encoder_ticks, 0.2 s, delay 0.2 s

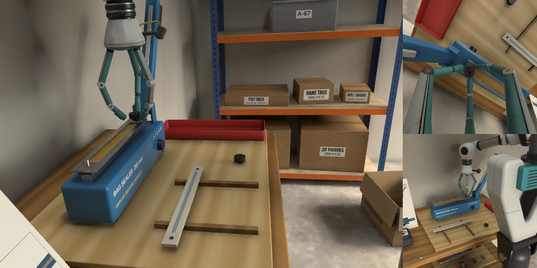R joints 101 26 -118 68 -73 72 123, 633 -113 135, 1 0 -100, -9 100 0, 37, tips 0 -25 199, 21 12 199, -22 13 199. Torso joints 439. Base. Camera 351 551 349, 18 -91 -36, -98 -17 -6
3194,2343,705,2827,1223,2866,3442,37,0,-25,199,21,12,199,-22,13,199,439,0,0,2048

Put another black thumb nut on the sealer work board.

3208,2336,676,2825,1248,2853,3803,37,0,-25,199,21,12,199,-22,13,199,439,0,0,2048
